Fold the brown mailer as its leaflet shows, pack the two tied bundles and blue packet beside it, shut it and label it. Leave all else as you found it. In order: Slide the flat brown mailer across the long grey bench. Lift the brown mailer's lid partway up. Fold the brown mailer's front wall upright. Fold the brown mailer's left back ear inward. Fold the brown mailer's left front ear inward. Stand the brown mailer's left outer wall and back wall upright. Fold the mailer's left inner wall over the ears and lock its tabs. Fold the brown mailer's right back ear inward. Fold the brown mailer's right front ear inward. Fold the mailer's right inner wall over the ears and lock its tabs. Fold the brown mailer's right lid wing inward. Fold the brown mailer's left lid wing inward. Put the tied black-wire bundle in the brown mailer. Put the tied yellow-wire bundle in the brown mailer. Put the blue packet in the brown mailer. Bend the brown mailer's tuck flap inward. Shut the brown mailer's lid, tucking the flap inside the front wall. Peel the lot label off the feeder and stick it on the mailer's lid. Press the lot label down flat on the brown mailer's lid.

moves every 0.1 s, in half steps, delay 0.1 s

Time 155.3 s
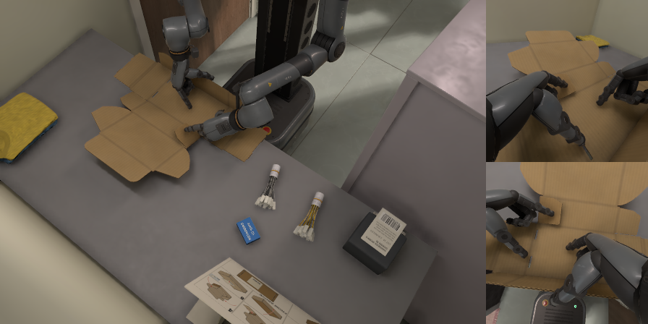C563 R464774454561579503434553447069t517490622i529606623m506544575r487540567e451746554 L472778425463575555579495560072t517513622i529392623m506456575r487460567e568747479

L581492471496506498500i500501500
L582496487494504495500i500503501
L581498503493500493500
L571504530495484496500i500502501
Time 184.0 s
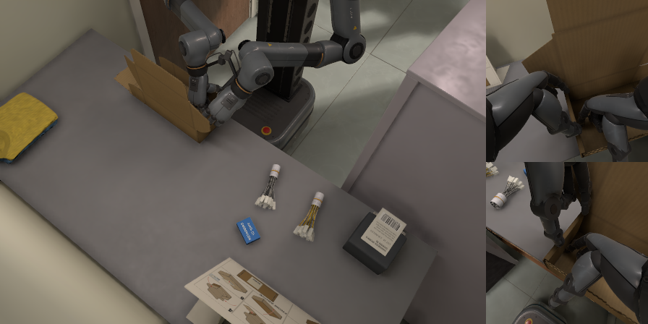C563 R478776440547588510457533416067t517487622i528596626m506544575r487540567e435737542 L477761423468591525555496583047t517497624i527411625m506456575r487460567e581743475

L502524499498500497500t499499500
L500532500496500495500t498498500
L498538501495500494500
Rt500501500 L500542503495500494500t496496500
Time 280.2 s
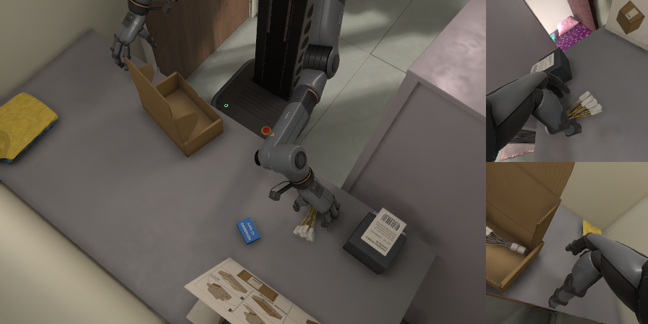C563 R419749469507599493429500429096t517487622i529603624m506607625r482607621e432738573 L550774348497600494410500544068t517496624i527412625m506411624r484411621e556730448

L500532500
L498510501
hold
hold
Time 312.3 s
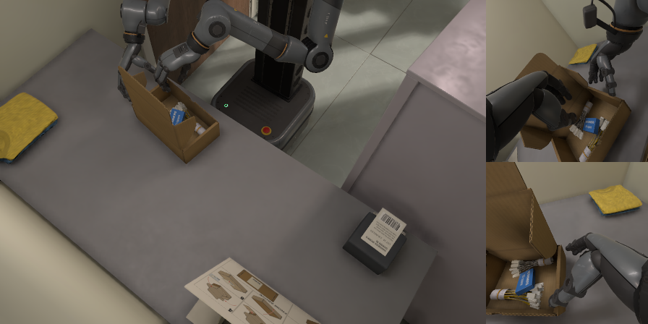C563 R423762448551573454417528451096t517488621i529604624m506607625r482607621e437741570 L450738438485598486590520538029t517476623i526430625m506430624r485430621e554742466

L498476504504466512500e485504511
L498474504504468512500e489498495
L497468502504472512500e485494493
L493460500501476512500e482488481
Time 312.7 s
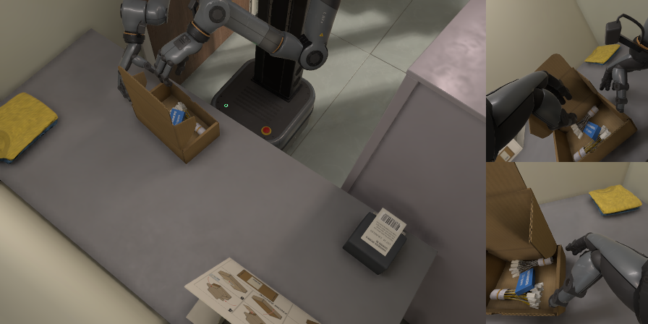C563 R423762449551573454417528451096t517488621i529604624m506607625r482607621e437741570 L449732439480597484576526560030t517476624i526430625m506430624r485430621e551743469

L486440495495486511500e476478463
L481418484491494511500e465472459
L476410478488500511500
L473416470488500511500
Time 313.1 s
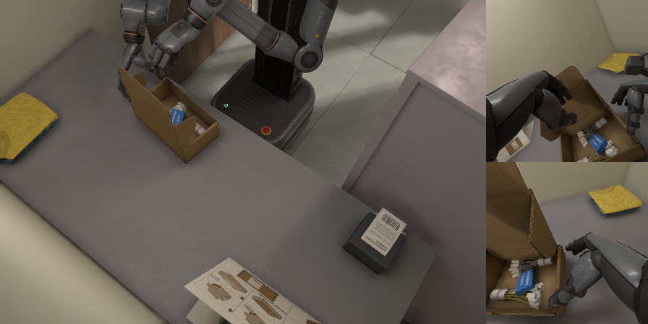C563 R423762448551573454417528451096t517488621i529604624m506607625r482607621e437741570 L446719437473594479565534568030t517476624i526430625m506430624r485430621e546739463

L464436454490500510500
L454458437493500507500
L448474424495500506500
L450484425495500506500
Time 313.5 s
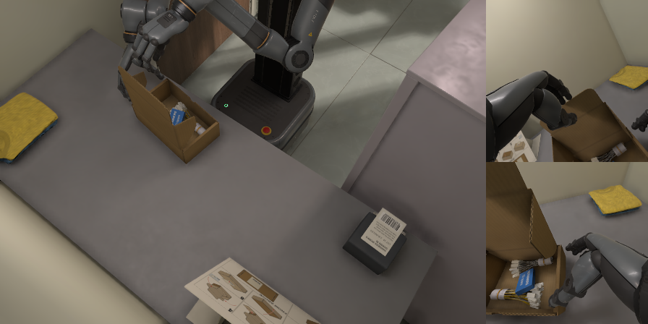C563 R423762449551573454417528451096t517488621i529604624m506607625r482607621e437741570 L438705427467590473563542565030t517476624i526430625m506430624r485430621e537732457

L469492451
hold
L500500500
hold
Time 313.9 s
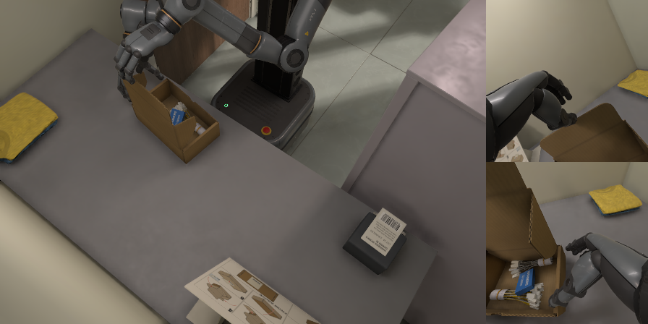C563 R423762448551573454417528451096t517488621i529604624m506607625r482607621e437741570 L431703417465589471562545564030t517476624i526430625m506430624r485430621e533728453

hold
hold
L500502500
hold
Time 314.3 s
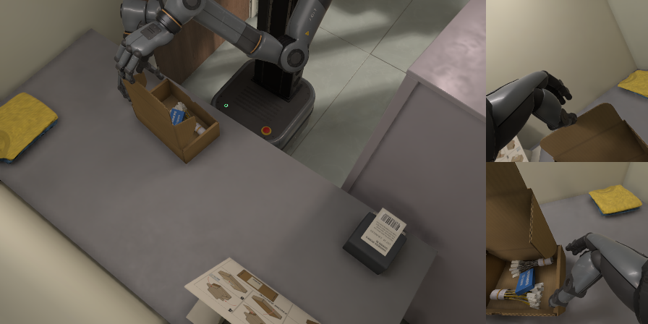C563 R423762448551573454417528451096t517488621i529604624m506607625r482607621e437741570 L431703417465589471562546564030t517476624i526430625m506430624r485430621e533728453

L502502499
hold
hold
hold
hold
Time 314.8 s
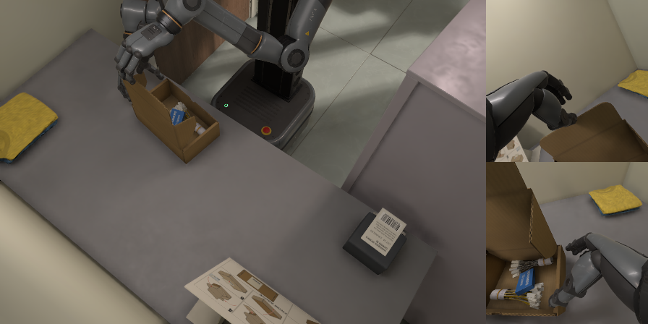C563 R423762448551573454417528451096t517488621i529604624m506607625r482607621e437741570 L431703417465589471562546564030t517476624i526430625m506430624r485430621e534728453

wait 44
R500506497500498500500 L525510534500500497500t500505500i500496500m500495500r500496500e517514507
R503512493500496500500 L548520566504502495500t500510500i501490500m500490500r499490500e533528518
R504514495500494500500 L552530576506504495500t500515500i501485500m500485500r499487500
R504514495500494500500 L544542564510506493500t500513500i501487500m500487500r499487500
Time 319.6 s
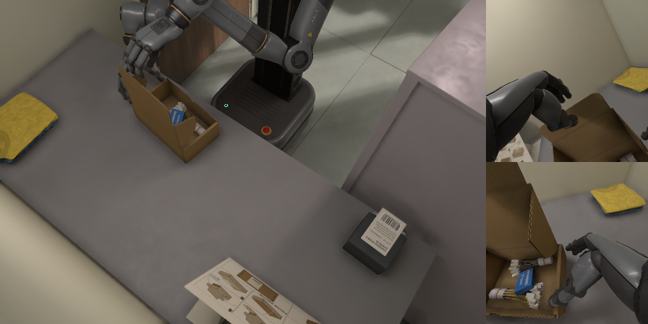C563 R423763448552573455418528449096t517488621i529604624m506607625r482607621e437741570 L438706426466590473563543564043t517483624i526424625m506423624r485423621e537731455

R501518494500496500500 L524568540510510490500
R499518496 L506590518513516491500
R500520497500498500500t500500501 L497602507515518489500
R502520499500496500500t498501501 L496602505515518489500
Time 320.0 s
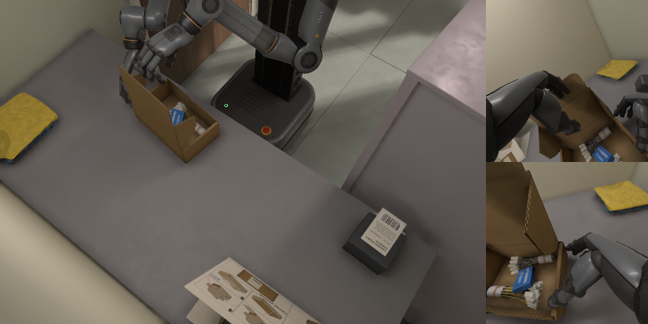C563 R423766447554572457420528447096t519486621i529604624m506607625r482607621e436741569 L442722434470594483571534561063t517493624i527413625m506413624r484413621e546738461

R503518500 L495602506516520491500
Rt495505501 L495604506516520491500
Rt493506501 L495604504513518491500e527506503
Rt492507502 L497602502511514492500e521504502
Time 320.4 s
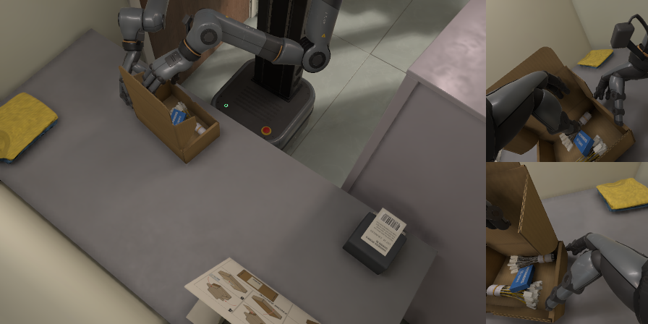C563 R423767447556571458421529446096t522483620i529604624m506607625r482607621e436741569 L441744436476597497582522553064t517493624i527413625m506413624r484413621e552741464

Rt491507502 L498594501508508497500
Rt490508502 L501590502
Rt490509502 L501582502
Rt490509502 L500568500500500500500
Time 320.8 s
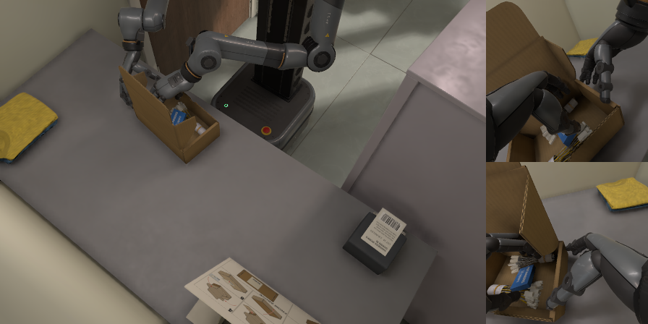C563 R423767446556571458421529446096t520484621i529604624m506607625r482607621e436741569 L441765437478598503585518550064t517493624i527413625m506413624r484413621e557742467

Rt490510502 L500552500
Rt490510502 L500538500
Rt489511502 L502522499t500502500
L502522499
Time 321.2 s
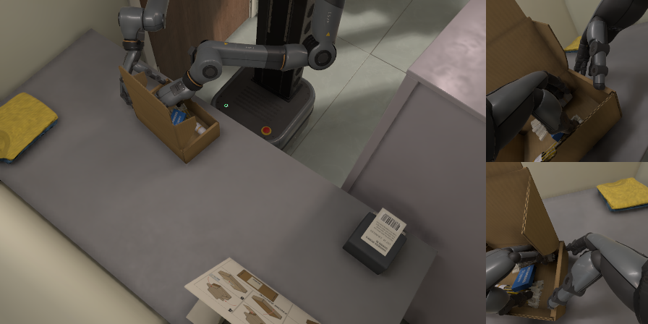C563 R424766447556571458421529446096t519486622i529604624m506607625r482607621e436741568 L441772437478597503585518550061t517490623i527413625m506413624r484413621e558743469

Lt500504500
Lt500505500
Rt489510501i500502499 Lt500505500
Lt500506500
Ri500503499 L500520497
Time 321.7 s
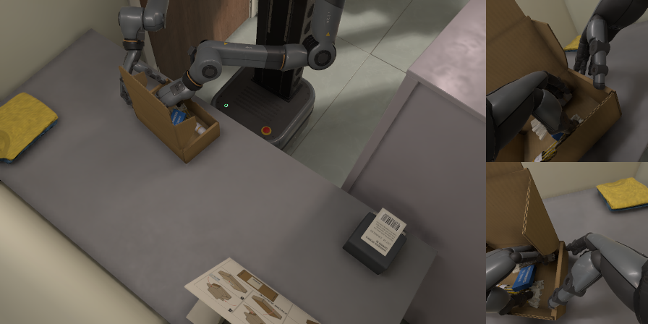C563 R424766447556571458421530446096t518486621i529604624m506607625r482607621e436741568 L441772437478598503585517550061t517491623i527413625m506413624r484413621e558743469

Rt489511502 L499514496t500507500
Rt489512502i500504499 L496510495
L491510491
Rt489513502i500500501 L486510488t500506500
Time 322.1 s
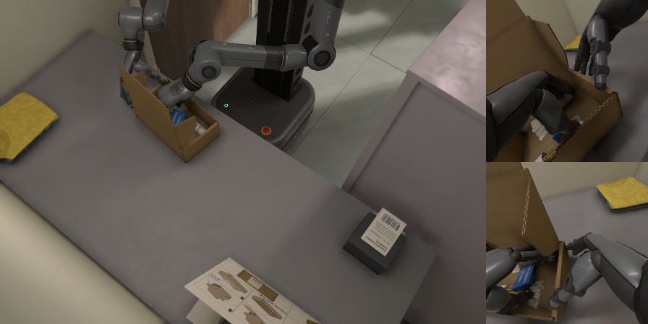C563 R424766446556571458421530446096t517486621i529606623m506607625r482607621e436741568 L441772436479598503585517550064t517494623i527413625m506413624r484413621e557743469

L484510485
Rt489514502 L484510485
Rt489513502 Lt498497501
Rt489512501 Lt498494501
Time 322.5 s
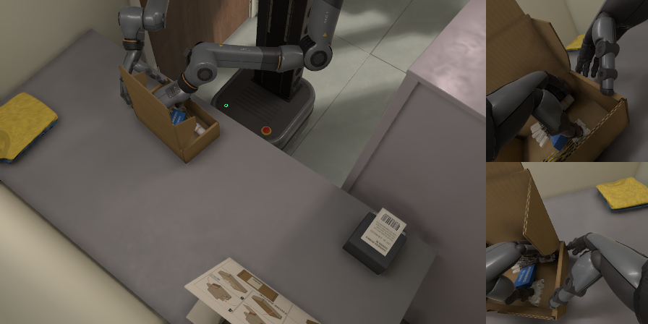C563 R424766447556571458421530446096t517487622i529606623m506607625r482607621e436741568 L438772434479598503585517550072t518502623i527413625m506413624r484413621e554742467

Lt498492501
Rt489511501 Lt498491501
Rt489510501 Lt498490500
Rt489508500 Lt499489500
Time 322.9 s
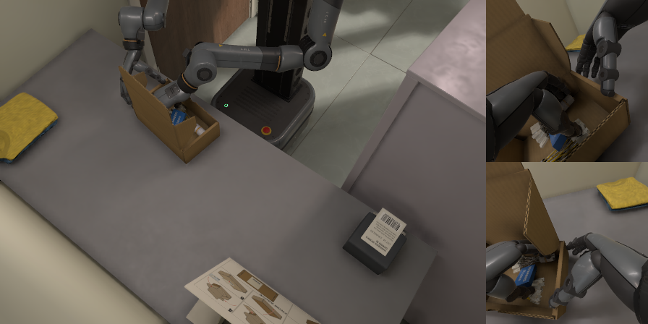C563 R424766447556571458421530446096t517487622i529606623m506607625r482607621e436741568 L438772434479598503585517550070t517499624i527413625m506413624r484413621e554742467

Rt489507500 Lt499490500
Lt499492500
hold
Rt489507500 Lt500494500
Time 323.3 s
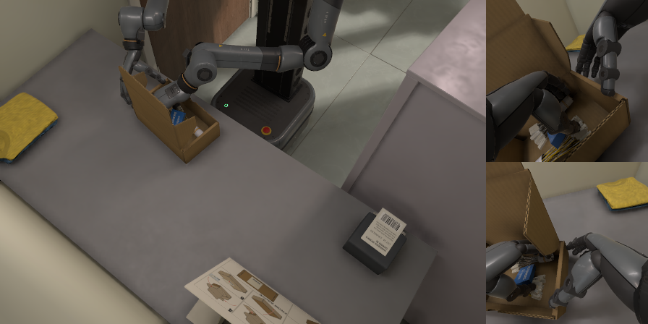C563 R424766447556571458421530446096t517487621i529606623m506607625r482607621e436741568 L438772434479598503585517550063t516492623i527413625m506413624r484413621e554742467

L499506496t500499500i500505500m500505500r500505500
L503498500t501500500m500510500r501510500
L505474504i500505500m500505500r500505500
R498520501 L506434505t500501500i500505500m500505500r500505500
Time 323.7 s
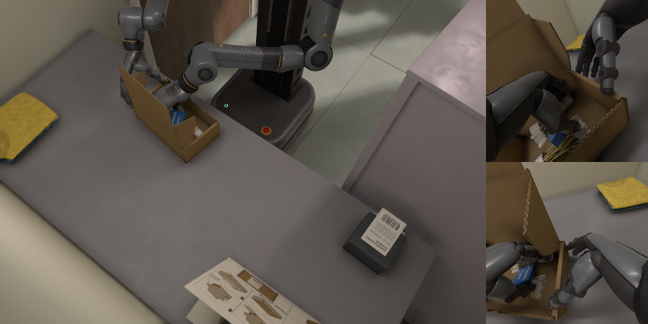C563 R424766446556571458422530446096t517486621i529606623m506607625r482607621e436741568 L439771434479598503585517550056t517491623i527417625m506419624r484419621e555742468

Rt489508500 L507406507498498501500t500501500i500505500m500503500
L510400507497494500500t500492500i500503500m500502500
L515402507496488501500t500498500m500501500
L519404506491478501500t500494500i500501500r500501500
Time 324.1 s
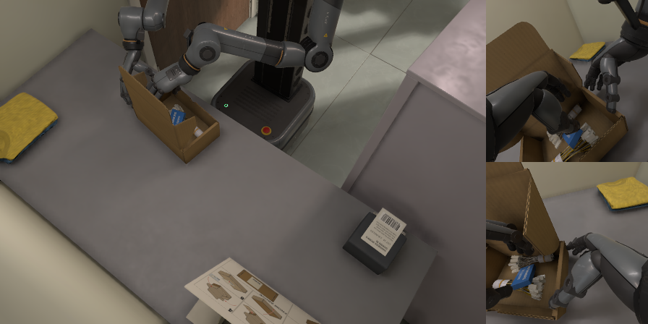C563 R424766446556571458422530446096t517486621i529606623m506607625r482607621e436741568 L441752436478597500583519552050t517489624i526422625m506422624r485422621e555741466

L521404505487472502500t500495500i500503500m500501500
Ri500499500 L518404504485470503500t501483498i499509499m500505499e470492492
Ri500498501 L510404500485474503500t500498500i500501500m500501500
Ri500496501 L500404493486484508500i500498500m500499500
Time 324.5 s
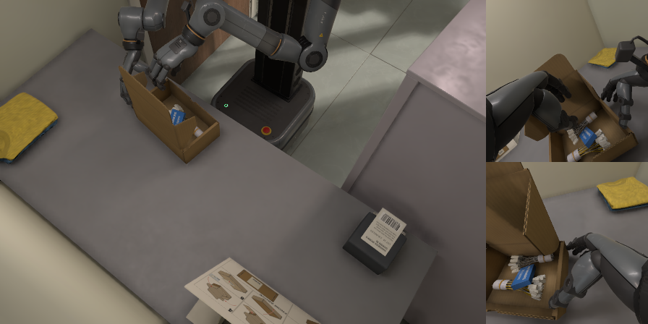C563 R424766446556571458422530446096t517486621i529606623m506607625r482607621e436741568 L446731437476596487571527566036t517478623i526427624m506425624r485423621e550741465

Ri499494502 L491406484485494511500
L482412478487498512500
Ri499494502 L471424467488500511500i500499500
L458448446493500507500
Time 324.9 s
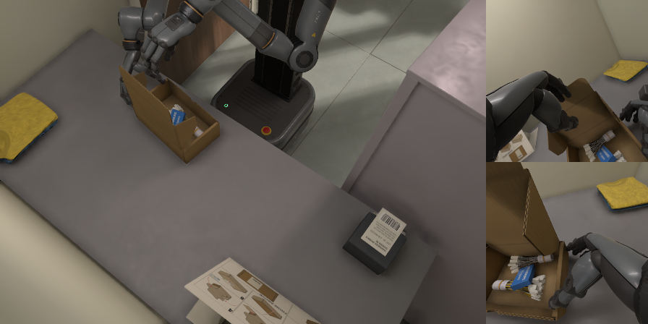C563 R424766446556571458421530446096t517486621i529603624m506607625r482607621e436741568 L443711433469592476564539566044t517484623i526424625m506423624r485423621e542736461

Ri499495501 L448470429496500505500
Ri500495501 L444480419496500505500e471462467
L452488431
Ri499495501 L475496462
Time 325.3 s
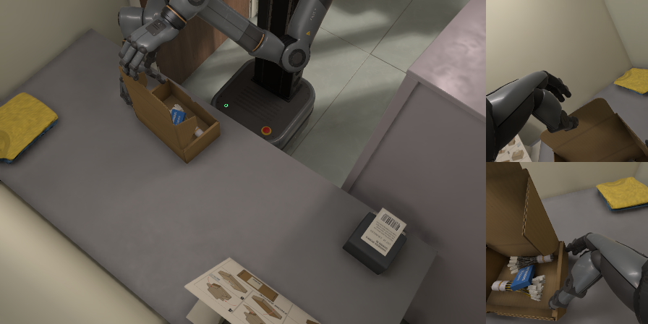C563 R424766446556571458421530446096t517485621i528600625m506607625r482607621e436741568 L433703419466590473563543564044t517484624i526423625m506423624r485423621e534729454

Rt490509501i499494501
hold
Ri499495502
hold
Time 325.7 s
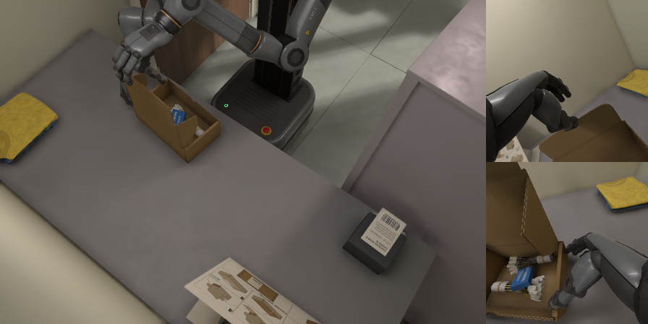C563 R424766446556571458421530446096t517485621i528596626m506607625r482607621e436741568 L431703416466590472563544564044t517484624i526423625m506423624r485423621e533727453

Ri500498501
Ri500500499 L496504495
Ri500503499
Ri501505498
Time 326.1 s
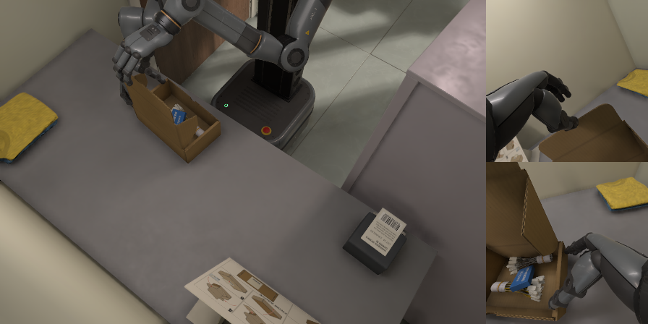C563 R424766446556571458421530446096t517485621i528595627m506607625r482607621e436741568 L431703416466590472563544564044t517484624i526423625m506423624r485423621e533727453

Ri501508497
Ri501510497
Ri501511496
Ri501511496
Rt490508500i501506498
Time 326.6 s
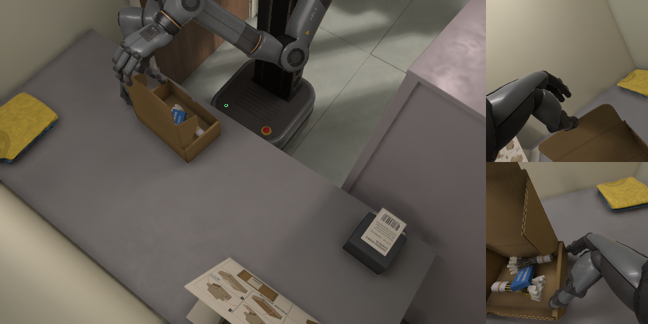C563 R424766446556571458421530446096t517486621i529602625m506607625r482607621e436741568 L431703416466590472563544564044t517484624i526423625m506423624r485423621e533727453

hold
Ri500502499
Rt490509501
hold
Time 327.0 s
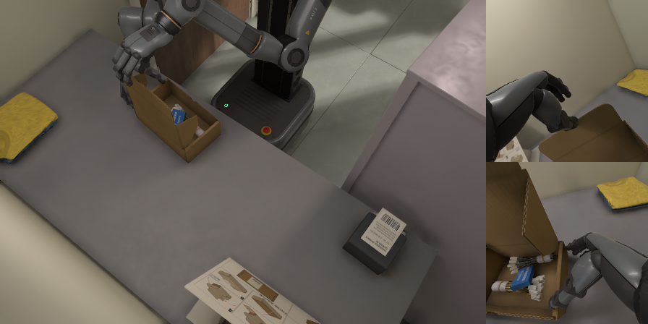C563 R424766446557571458422530446096t517486621i529604624m506607625r482607621e436741568 L431703416466590472563544564044t517484624i526423625m506423624r485423621e533727453

hold
hold
hold
hold
Rt490509501
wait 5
Rt490508500
hold
hold
hold
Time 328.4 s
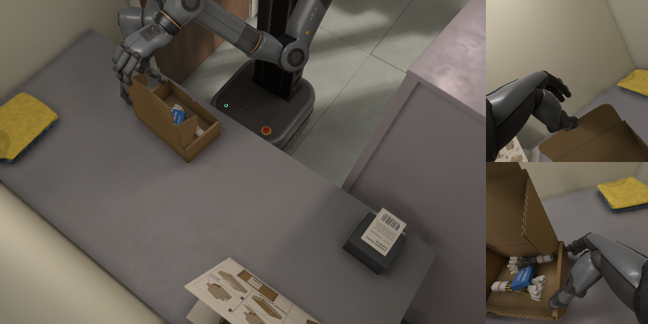C563 R424766446556571458422530446096t517486621i529602625m506607625r482607621e436741568 L431703416466590472563544564044t517484624i526423625m506423624r485423621e533727453

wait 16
L499526496500498500500t500499500i500501500m500501500r500501500
L503550493500496500500t500495500i500505500m500504500r500505500
L504556495
L500548497t500495500i500505500m500504500r500505500
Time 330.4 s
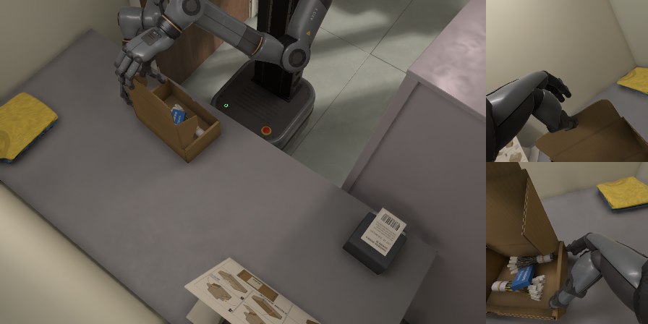C563 R424766446557571458422530446096t517486621i529602625m506607625r482607621e436741568 L432708416466590472562544565042t517483624i526425625m506424624r485424621e535729454

L499546498t501500500i500500501m500499500r500503500
L500542500t501493499i500504500m500502500
L500526500t500499500i500502500
Lt500495499i500505499m500502500
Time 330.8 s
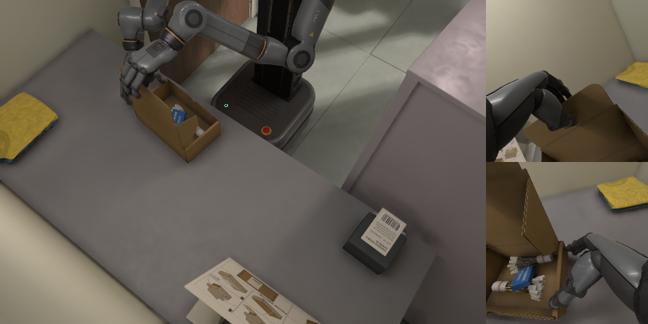C563 R424766446557571458422530446096t517486621i529602625m506607625r482607621e436741568 L432717416466590472562544565034t517478623i526428625m506427624r485429621e539733457

L496502498t500489497i499507498m500504499
L496502498t499500500i500500499m500500501
Li500497500m500501500
Lt500507502m500500501
